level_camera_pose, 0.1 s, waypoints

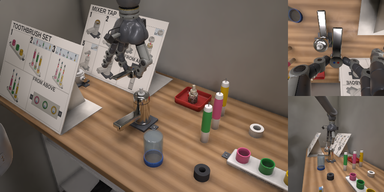R -48 436 801, 0 100 0, -75 0 67, 30, tips 0 -28 175, 30 103 174, 0 26 178, -30 102 174. Base. Camera 616, -1 56 83, 100 2 0
R488609450500600500425500567030t500500500i500500500m500500500r500500500 B500500500

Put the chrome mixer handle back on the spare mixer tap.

R494607439500600500425500566016t500527489i500505496m500454477r500507496
